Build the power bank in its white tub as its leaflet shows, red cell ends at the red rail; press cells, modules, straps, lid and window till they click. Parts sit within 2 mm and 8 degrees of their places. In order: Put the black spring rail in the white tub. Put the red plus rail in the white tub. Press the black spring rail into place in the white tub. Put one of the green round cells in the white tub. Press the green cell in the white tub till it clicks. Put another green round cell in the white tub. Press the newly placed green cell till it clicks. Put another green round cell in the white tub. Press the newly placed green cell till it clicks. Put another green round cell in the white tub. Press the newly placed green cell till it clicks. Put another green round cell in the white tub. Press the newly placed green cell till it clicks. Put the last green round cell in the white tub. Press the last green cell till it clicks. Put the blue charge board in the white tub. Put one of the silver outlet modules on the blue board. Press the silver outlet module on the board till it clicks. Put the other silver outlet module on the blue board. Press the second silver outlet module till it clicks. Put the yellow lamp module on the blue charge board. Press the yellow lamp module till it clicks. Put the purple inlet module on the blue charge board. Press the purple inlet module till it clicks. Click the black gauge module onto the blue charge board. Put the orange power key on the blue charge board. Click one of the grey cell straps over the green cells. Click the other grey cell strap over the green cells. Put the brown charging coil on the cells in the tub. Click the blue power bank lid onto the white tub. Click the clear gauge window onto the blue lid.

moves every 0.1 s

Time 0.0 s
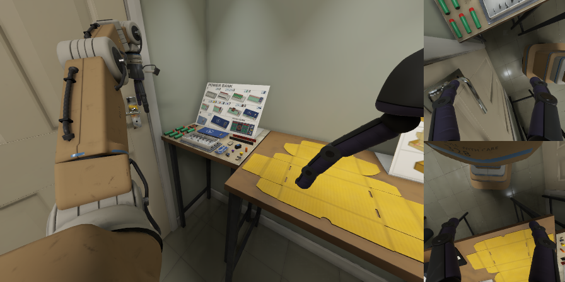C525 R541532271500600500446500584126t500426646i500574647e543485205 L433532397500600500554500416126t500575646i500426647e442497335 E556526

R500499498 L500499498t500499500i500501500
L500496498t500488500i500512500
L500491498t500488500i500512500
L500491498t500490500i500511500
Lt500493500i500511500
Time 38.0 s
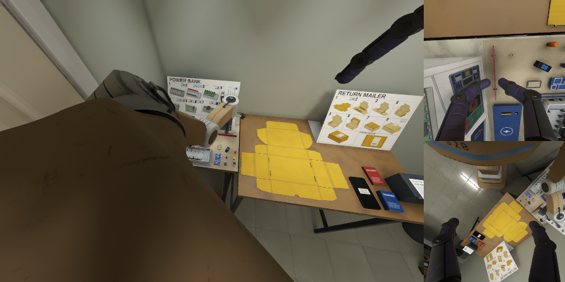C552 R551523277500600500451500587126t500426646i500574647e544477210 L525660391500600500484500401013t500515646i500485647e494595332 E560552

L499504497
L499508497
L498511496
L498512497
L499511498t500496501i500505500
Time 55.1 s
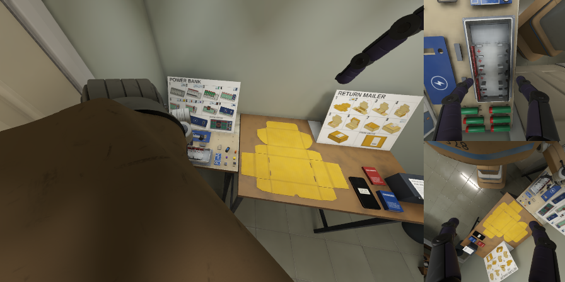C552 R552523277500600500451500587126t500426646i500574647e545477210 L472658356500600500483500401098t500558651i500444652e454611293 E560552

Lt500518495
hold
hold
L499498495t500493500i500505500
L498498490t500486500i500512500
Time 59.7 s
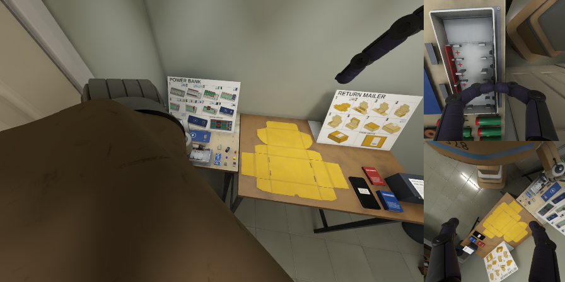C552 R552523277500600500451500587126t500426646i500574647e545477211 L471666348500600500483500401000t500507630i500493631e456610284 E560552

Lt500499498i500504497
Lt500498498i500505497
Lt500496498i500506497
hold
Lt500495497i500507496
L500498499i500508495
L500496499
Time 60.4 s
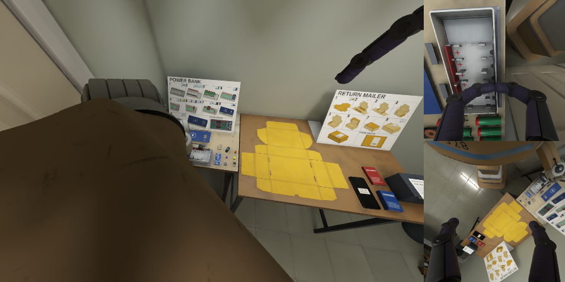C552 R552523277500600500451500587126t500426646i500574647e545477211 L471666348500600500484500401000t500508630i500494630e456610284 E560552

hold
hold
hold
L500499500
L500500500
L499501499
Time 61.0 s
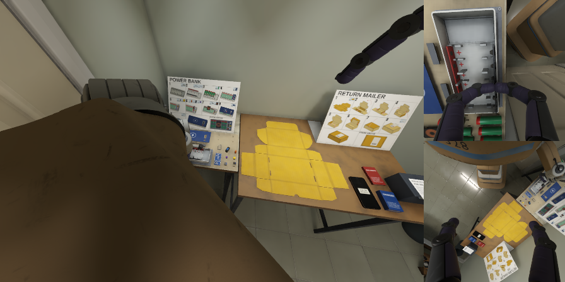C552 R552523277500600500451500587126t500426646i500574647e545477210 L471666348500600500483500401000t500508630i500494630e456610284 E560552

Lt500498499i500503498
Lt500501500i500499500
Lt500503500i500495500
hold
Lt500502500
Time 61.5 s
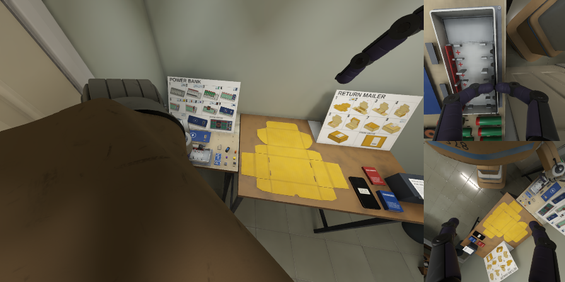C552 R552523277500600500451500587126t500426646i500574647e545477210 L471666348500600500483500401003t500510630i500490630e457610284 E560552

hold
L500495499t500505500i500496500
L500489499i500496500
L500485498t500503500
L500484498
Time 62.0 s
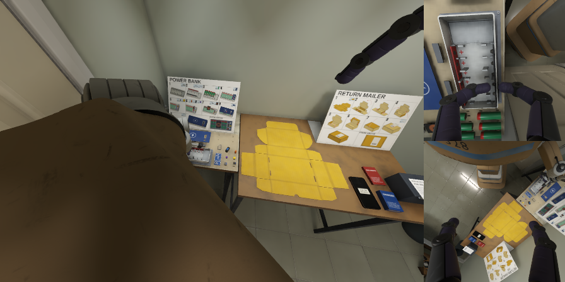C552 R552523277500600500451500587126t500426646i500574647e545477210 L471662348500600500483500401012t500515630i500486630e454610285 E560552

L499487499
hold
hold
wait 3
Lt500502503i500498503
Lt500511510i500485512
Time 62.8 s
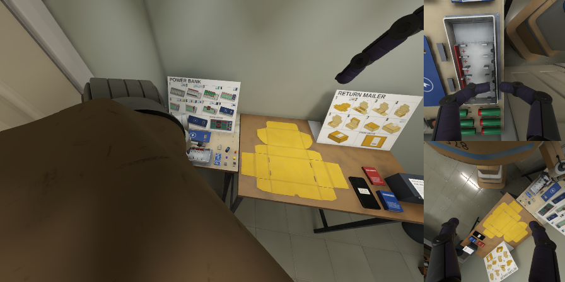C552 R552523277500600500451500587126t500426646i500574647e545477210 L471660348500600500483500401016t500517632i500484633e452610285 E560552

Lt500535518i500464518
L500498499t500547514i500452513
Lt500543504i500458503
Lt500525498i500474498
Lt500512497
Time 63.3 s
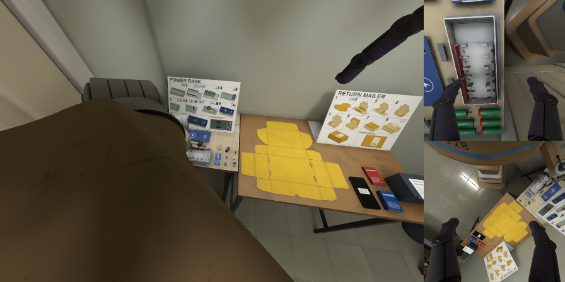C552 R552523277500600500451500587126t500426646i500574647e545477210 L471660348500600500483500401126t500572647i500428647e452610286 E560552

hold
hold
Lt500488501i500512500
Lt500486500
Lt500488500i500510499
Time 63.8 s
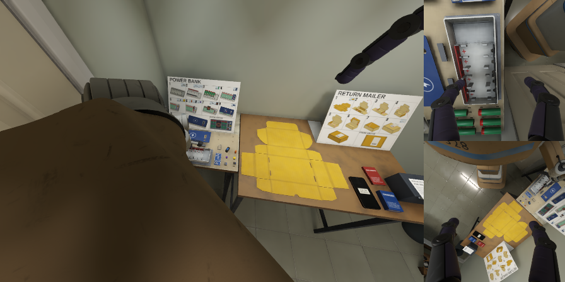C552 R552523277500600500451500587126t500426646i500574647e545477210 L471660348500600500483500401108t500562647i500438647e452610286 E560552

Lt500493499i500509499
Lt500495500i500511500
Lt500495500i500511500
Lt500495500i500512500
Lt500493500i500511500
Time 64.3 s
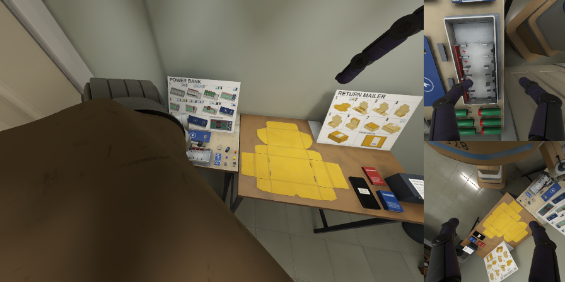C552 R552523277500600500451500587126t500426646i500574647e545477210 L471660348500600500483500401083t500553646i500453647e452610286 E560552

Lt500492500i500512500
Lt500492500i500512500
Lt500492500i500512500
Lt500492500i500512500
Lt500493500i500511500
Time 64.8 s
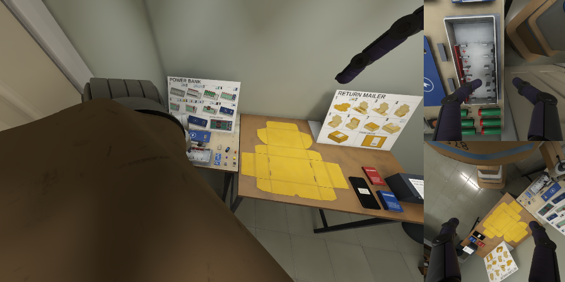C552 R552523277500600500451500587126t500426646i500574647e545477210 L471660348500600500483500401053t500540646i500471647e452610286 E560552

Lt500489500i500506500
Lt500488500i500504500
Lt500488500
Lt500497499i500507498
Lt500491497i500518494
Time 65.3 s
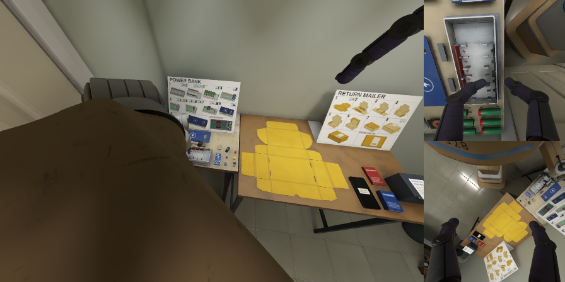C552 R552523277500600500451500587126t500426646i500574647e545477210 L471660348500600500483500401030t500527646i500480646e452610286 E560552

Lt500496499i500505499
Lt500490498i500508497
Lt500502501i500490503
hold
hold
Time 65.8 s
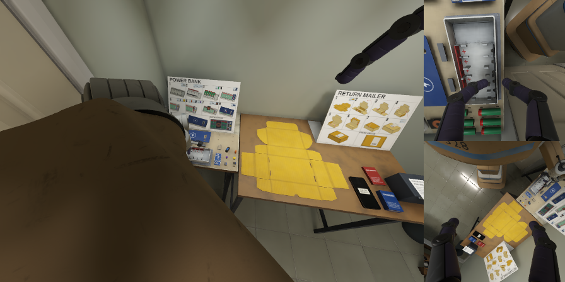C552 R552523277500600500451500587126t500426646i500574647e545477210 L471660348500600500483500401024t500522645i500481646e452610286 E560552

L495499500t500501501
L490499502
L483499504
L476500506
L474500507
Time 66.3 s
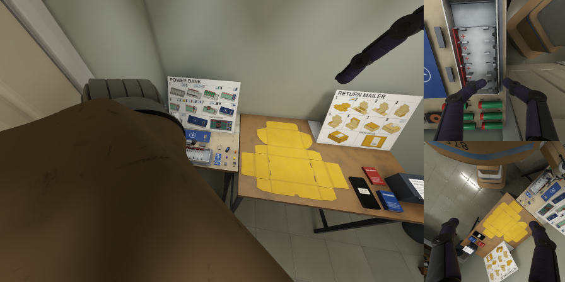C552 R552523277500600500451500587126t500426646i500574647e545477211 L462660351501600500483500401029t500523646i500478646e454610286 E560552

L477500506
L486502504
L494505502
hold
hold
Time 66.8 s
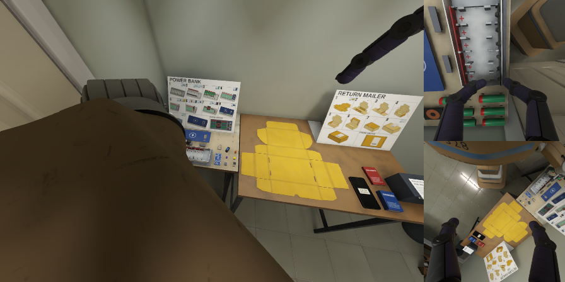C552 R552523277500600500451500587126t500426646i500574647e545477210 L457662353500600500483500401029t500523646i500478646e456611288 E560552

hold
L500498500
L500498501
L500499501
L500499501
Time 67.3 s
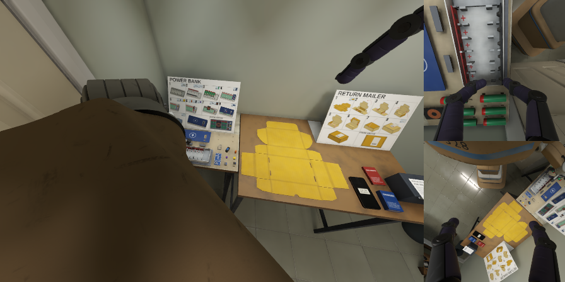C552 R552523277500600500451500587126t500426646i500574647e545477210 L457662354500600500483500401029t500523646i500478646e456611289 E560552

hold
L500498500
L500498500
L500499500
hold
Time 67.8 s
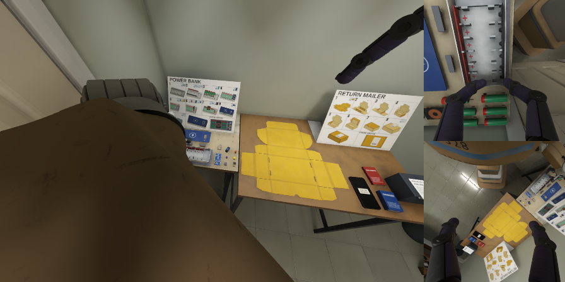C552 R552523277500600500451500587126t500426646i500574647e545477210 L457662355500600500483500401029t500523646i500478646e456611289 E560552

hold
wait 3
L500496499
L499494500t500506500i500494500
L492491505500500501500t500518500i500482500
L483488513500500503500t500519500i500481500
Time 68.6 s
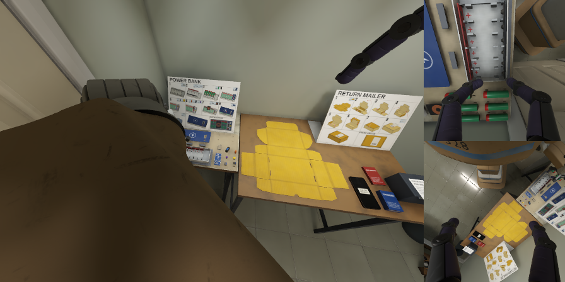C552 R552523277500600500451500587126t500426646i500574647e545477211 L455659357499600500483500401051t500535646i500467647e455611291 E560552

L472490523501500505500
L463495530501500506500i500493500
L459499534501500507500
L458502536502500508500
L462502532502500507500
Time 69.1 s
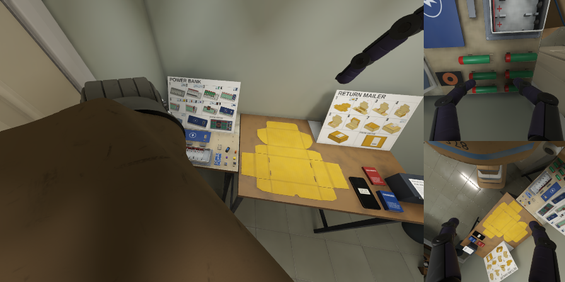C552 R552523277500600500451500587126t500426646i500574647e545477210 L437659373488599501484499401069t500543646i500457647e451609307 E560552

L468501525502500506500
L478500518502500505500
L487500510
L494499504
L498498500501500501500
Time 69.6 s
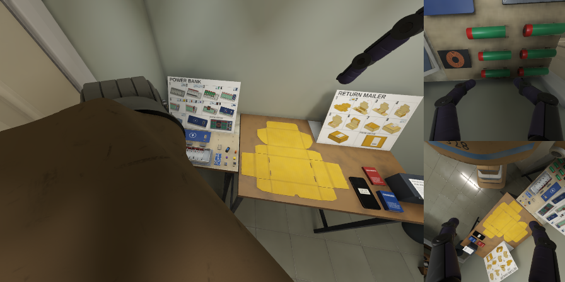C552 R552523277500600500451500587126t500426646i500574647e545477210 L426660382482598503484500401069t500543646i500457647e450606315 E560552

hold
hold
hold
L499501499
L499505498
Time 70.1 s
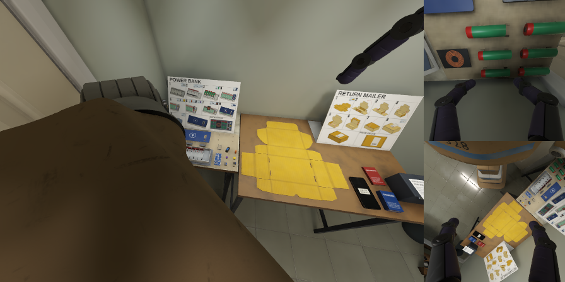C552 R552523277500600500451500587126t500426646i500574647e545477210 L426660382481598503484500401069t500543646i500457647e450606315 E560552

L499509497
L499511498500501500500
L500512498
L500511498
L500506498
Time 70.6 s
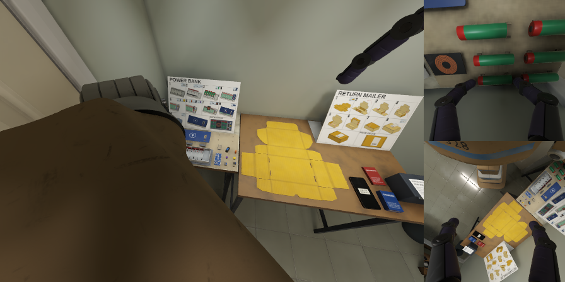C552 R552523277500600500451500587126t500426646i500574647e545477210 L426667382482598503483500401069t500543646i500457647e453607315 E560552

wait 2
Lt500495500i500505500
hold
Lt500495500i500505500
Lt500499500i500501500
Lt500496499i500506499
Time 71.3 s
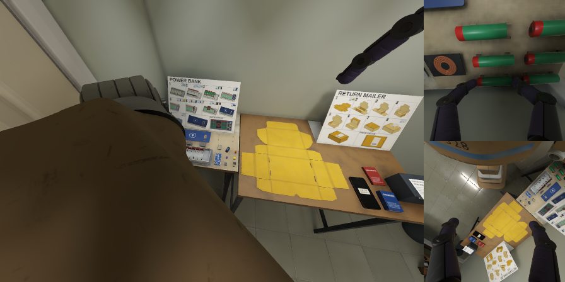C552 R552523277500600500451500587126t500426646i500574647e545477210 L426668382482598503483500401063t500540646i500461647e453607315 E560552

Lt500493499i500511499
Lt500490499i500514498
Lt500491499
Lt500490499i500515498
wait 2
L499494499
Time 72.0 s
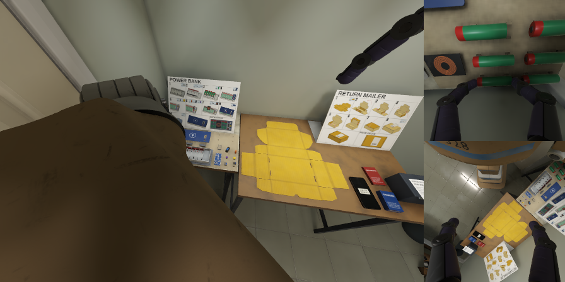C552 R552523277500600500451500587126t500426646i500574647e545477210 L426667382482598503483500401060t500539646i500462647e453607315 E560552

L499489499
L500482499
L503476496
L518477486499500497500
L535483475499500494500
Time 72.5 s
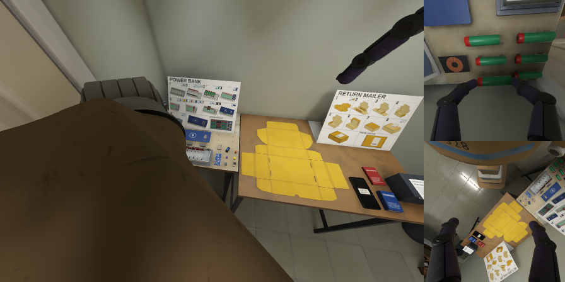C552 R552523277500600500451500587126t500426646i500574647e545477210 L431658378484599503483500401060t500539646i500462647e450607312 E560552

L547492468499499492500e502506475
L551500465498499491500
L548503468498500491500
L541503472498500492500
L529502479498500494500
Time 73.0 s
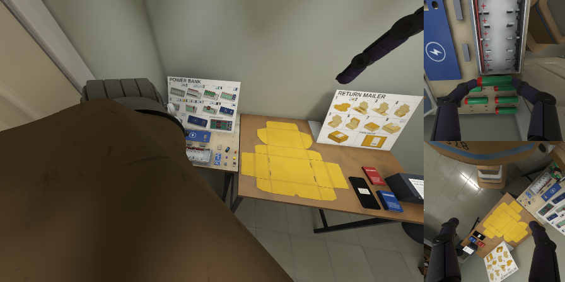C552 R552523277500600500451500587126t500426646i500574647e545477210 L456658362498600500483500401060t500539646i500462647e453610298 E560552

L518501487
L508500494500500498500
L502498497
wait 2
L500499499
hold
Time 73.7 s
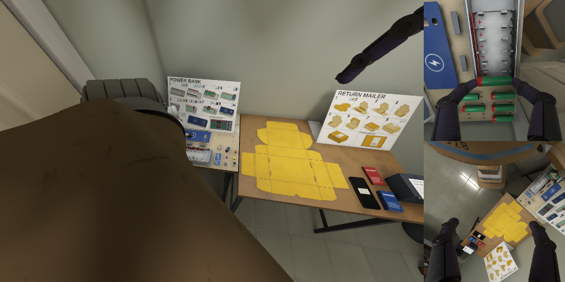C552 R552523277500600500451500587126t500426646i500574647e545477210 L459659360500600500483500401060t500539646i500462647e454611295 E560552

hold
hold
L498500498499500500500
L498502498
L499505499
L499506499t500493499i500511499
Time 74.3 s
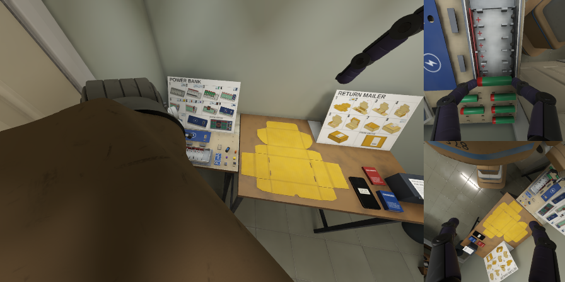C552 R552523277500600500451500587126t500426646i500574647e545477210 L459661360500600499483499401060t500539646i500462647e455611296 E560552

L500503498t500497500i500504500
L500500498t500501500i500499500
Lt500503500i500497500
Lt500503500i500497500
hold
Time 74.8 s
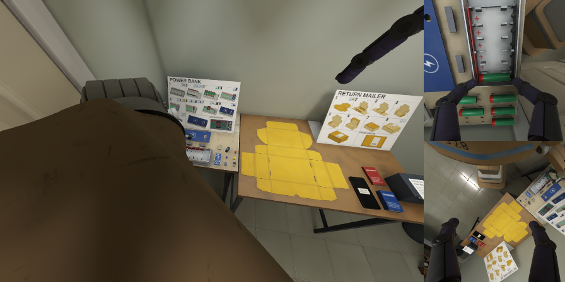C552 R552523277500600500451500587126t500426646i500574647e545477210 L459662360500600499483499401066t500542646i500459647e456611295 E560552

hold
hold
hold
L500497499
Lt500494500i500506500
L499497499t500488500i500512500
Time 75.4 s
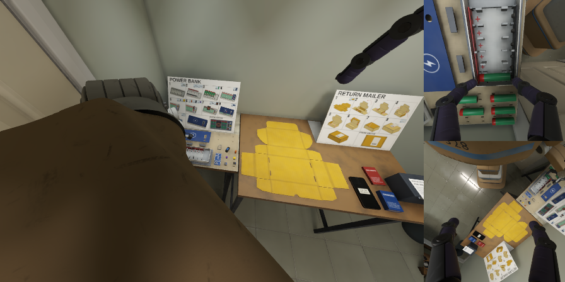C552 R552523277500600500451500587126t500426646i500574647e545477210 L459661360500600499483499401065t500541646i500459647e456611296 E560552

Lt500492500i500508500
Lt500493498i500511498
Lt500496500i500504500
Lt500491498i500513497
Lt500499501i500500501
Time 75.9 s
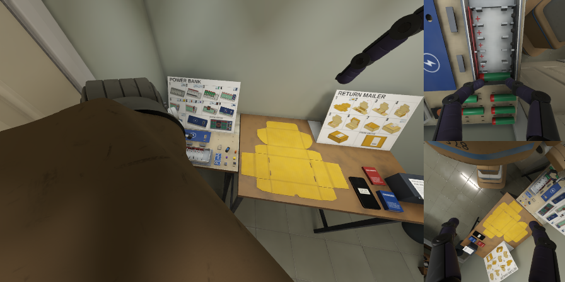C552 R552523277500600500451500587126t500426646i500574647e545477210 L459661360500600499483499401034t500526645i500476645e456611296 E560552

hold
L500499499
L500501499
L500503499501500500500
L500505498i500499500
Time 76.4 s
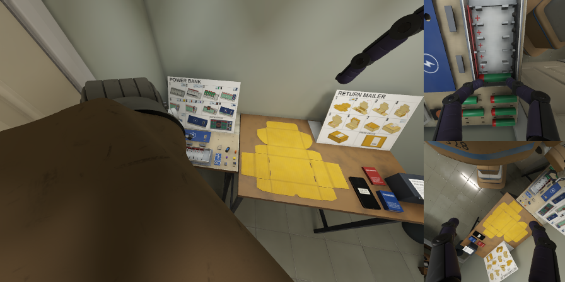C552 R552523277500600500451500587126t500426646i500574647e545477210 L459663360500600500483500401040t500529646i500472647e457611295 E560552

L500506498
L499508498
L499510498t500501500
L499511498i500499501
hold
Lt500499501i500503501
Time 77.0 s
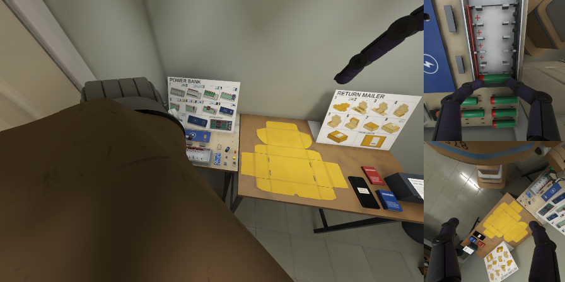C551 R552523277500600500451500587126t500426646i500574647e544478212 L459663361500600500483500401041t500529645i500472645e457611297 E560552

Lt500494500i500509499
Lt500489498i500516497
Lt500487498i500518496
Lt500488498
L500506501t500494500i500504500
L500503503t500503502i500489503
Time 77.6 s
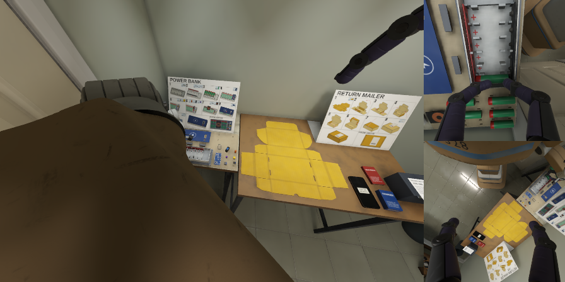C551 R552523277500600500451500587126t500426646i500574647e545478212 L459664360500600498483498401019t500524643i500488642e457611297 E560552

L500496502t500508502i500481504
L499490502502497500500t500499502i500495503
L495487507502484502500t500497501
L492487513502470504500i500503501
L490491516503464504500
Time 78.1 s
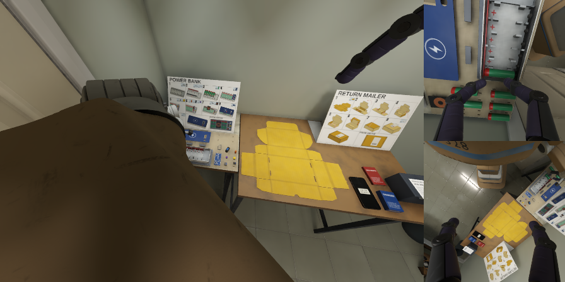C552 R552523277500600500451500587126t500426646i500574647e545477210 L457659363497600500507500400030t500525646i500478647e452610299 E560552

L490495517503463504500t500490497i500514495
L491497517503463504500t500497500i500502500
L491498516504463504500t500493498i500511496
L491499515505463504500t500503501i500494502
L491500515506463504500
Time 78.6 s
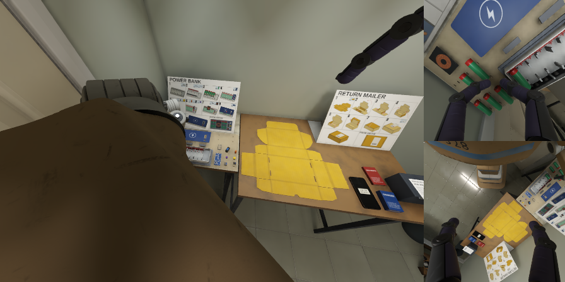C552 R552523277500600500451500587126t500426646i500574647e545477210 L452659373489599501570509429016t500518644i500486644e448607310 E560552

L490500516506463504500
L490500516506465503500t500501501i500497501
L492500514506471503500
L495500509505479502500
L497498504503488501500
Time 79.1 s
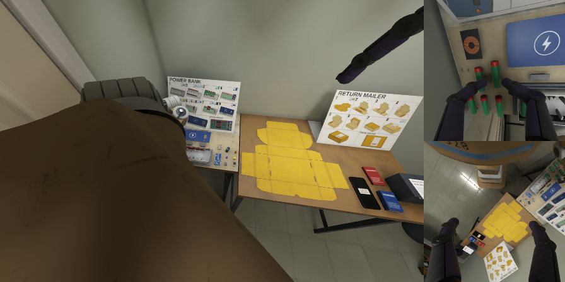C552 R552523277500600500451500587126t500426646i500574647e545477210 L447660381482598503597518481026t500522646i500479647e450605319 E560552

hold
hold
hold
hold
L500502498
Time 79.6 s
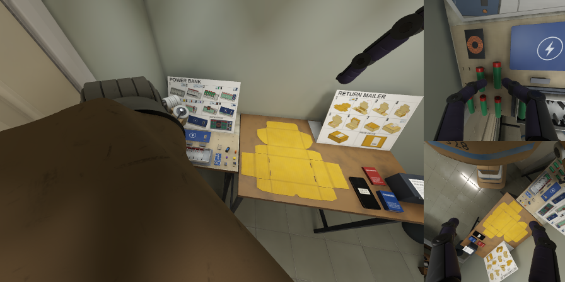C552 R552523277500600500451500587126t500426646i500574647e545477210 L447660382481598503597519485026t500521646i500479647e450605320 E560552

L500506498500501500500
L499510498500502500500
L499513498
L499513498501501500500
L500512498
